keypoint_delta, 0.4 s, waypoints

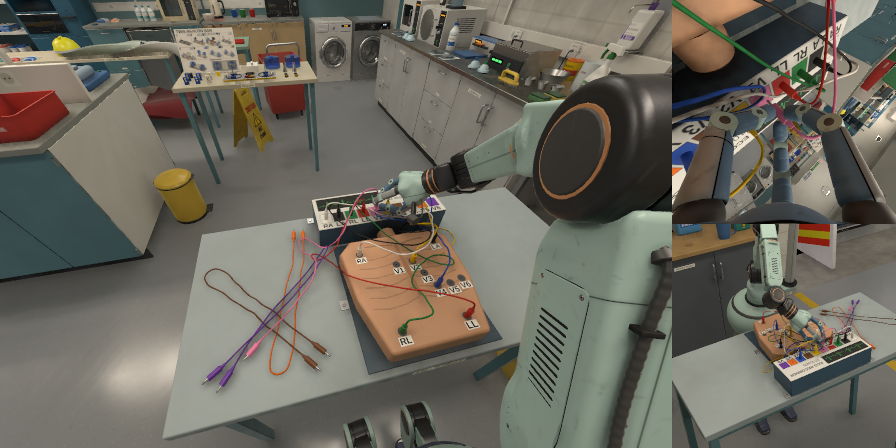R 122 455 538, -64 67 38, -55 -74 38, 12, tips 0 -20 146, 11 2 146, -11 1 145. Base. Head -13 46. Camera 587, 0 72 70, 100 0 0

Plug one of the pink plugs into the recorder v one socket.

R499503507495493505507509497t500501500i483498492m517498491 B500500500 E500500
